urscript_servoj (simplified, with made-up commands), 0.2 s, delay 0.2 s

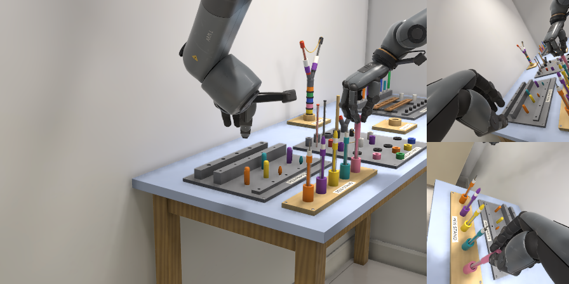R joints -17 73 -31 115 60 -20 -17, 382 -327 145, 4 -1 -100, 74 68 2, 2, tips 17 38 123, 24 55 125, 6 58 124, -13 41 59. L joints 49 63 -85 93 -160 -19 -129, 486 88 207, 17 -48 -86, -50 71 -50, 14, tips 17 -32 124, 25 -62 124, 6 -62 125, -14 -63 121. Torso joints 888. Camera -12 1062 491, 48 -83 -28, -87 -50 -1
right: servoj([-0.2923, 1.2735, -0.5464, 2.0079, 1.0451, -0.3477, -0.2999])
right: rq_move(248)
right: set_thumb([0.017, 0.038, 0.123])
right: set_index([0.024, 0.055, 0.125])
right: set_middle([0.006, 0.058, 0.124])
right: set_ring([-0.013, 0.041, 0.059])
left: servoj([0.8494, 1.1042, -1.4888, 1.6194, -2.7863, -0.3358, -2.2507])
left: rq_move(218)
left: set_thumb([0.017, -0.032, 0.124])
left: set_index([0.025, -0.062, 0.124])
left: set_middle([0.006, -0.062, 0.125])
left: set_ring([-0.014, -0.063, 0.121])
set_torso([0.888])

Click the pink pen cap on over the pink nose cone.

right: servoj([-0.2652, 1.2591, -0.5828, 1.9685, 1.0750, -0.3431, -0.3333])
right: rq_move(255)
right: set_thumb([0.022, 0.073, 0.105])
right: set_index([0.023, 0.038, 0.117])
right: set_middle([0.006, 0.040, 0.116])
right: set_ring([-0.013, 0.042, 0.057])
left: servoj([0.8587, 1.0979, -1.4941, 1.6154, -2.7875, -0.3311, -2.2429])
left: set_thumb([0.017, -0.031, 0.123])
left: set_index([0.025, -0.062, 0.125])
left: set_middle([0.006, -0.063, 0.125])
left: set_ring([-0.014, -0.062, 0.121])
set_torso([0.887])
